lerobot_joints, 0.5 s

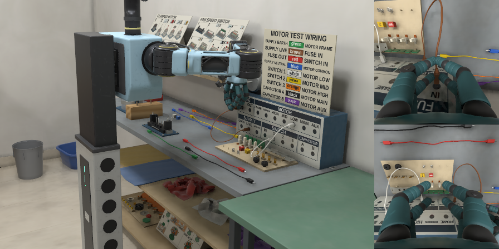R joints 88 40 -86 105 89 -94 -25, 456 -127 1018, 0 0 -100, 0 100 0, 20, tips 19 -18 131, 19 18 131, -19 18 131, -19 -18 131. L joints 80 13 -84 63 85 -83 -40, 559 22 953, 0 -14 -99, 0 99 -14, 0, tips 19 3 131, 19 -6 131, -19 -10 130, -19 11 130. Torso joints 739. Base. Camera -653 -1585 1437, 49 83 -27, 86 -51 1
{"right_j1.pos": 88.1, "right_j2.pos": 39.7, "right_j3.pos": -85.5, "right_j4.pos": 104.6, "right_j5.pos": 89.4, "right_j6.pos": -93.5, "right_j7.pos": -25.3, "right_grip.pos": 18, "right_thumb_x.pos": 18.6, "right_thumb_y.pos": -18.1, "right_thumb_z.pos": 131.3, "right_index_x.pos": 18.6, "right_index_y.pos": 18.1, "right_index_z.pos": 130.8, "right_middle_x.pos": -18.6, "right_middle_y.pos": 18.3, "right_middle_z.pos": 131.1, "right_ring_x.pos": -18.6, "right_ring_y.pos": -17.8, "right_ring_z.pos": 131.0, "left_j1.pos": 80.0, "left_j2.pos": 12.8, "left_j3.pos": -83.8, "left_j4.pos": 63.4, "left_j5.pos": 84.6, "left_j6.pos": -82.7, "left_j7.pos": -40.1, "left_grip.pos": 0, "left_thumb_x.pos": 18.7, "left_thumb_y.pos": 3.5, "left_thumb_z.pos": 130.8, "left_index_x.pos": 18.6, "left_index_y.pos": -5.9, "left_index_z.pos": 131.3, "left_middle_x.pos": -18.6, "left_middle_y.pos": -10.4, "left_middle_z.pos": 130.3, "left_ring_x.pos": -18.6, "left_ring_y.pos": 11.0, "left_ring_z.pos": 130.2, "t1.pos": 738.7, "forward.pos": 0.0, "left.pos": 0.0, "turn_left.pos": 0.0}

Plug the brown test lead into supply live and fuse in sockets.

{"right_j1.pos": 88.1, "right_j2.pos": 39.6, "right_j3.pos": -85.6, "right_j4.pos": 104.3, "right_j5.pos": 89.4, "right_j6.pos": -93.5, "right_j7.pos": -25.5, "right_grip.pos": 18, "right_thumb_x.pos": 18.6, "right_thumb_y.pos": -18.8, "right_thumb_z.pos": 131.5, "right_index_x.pos": 18.6, "right_index_y.pos": 18.4, "right_index_z.pos": 130.8, "right_middle_x.pos": -18.6, "right_middle_y.pos": 18.8, "right_middle_z.pos": 131.6, "right_ring_x.pos": -18.6, "right_ring_y.pos": -18.6, "right_ring_z.pos": 131.4, "left_j1.pos": 80.1, "left_j2.pos": 10.7, "left_j3.pos": -83.6, "left_j4.pos": 58.8, "left_j5.pos": 84.6, "left_j6.pos": -82.6, "left_j7.pos": -42.5, "left_grip.pos": 0, "left_thumb_x.pos": 18.7, "left_thumb_y.pos": -23.2, "left_thumb_z.pos": 112.5, "left_index_x.pos": 18.6, "left_index_y.pos": 32.4, "left_index_z.pos": 100.8, "left_middle_x.pos": -18.6, "left_middle_y.pos": 25.6, "left_middle_z.pos": 104.4, "left_ring_x.pos": -18.6, "left_ring_y.pos": -25.2, "left_ring_z.pos": 104.4, "t1.pos": 738.7, "forward.pos": 0.0, "left.pos": 0.0, "turn_left.pos": 0.0}
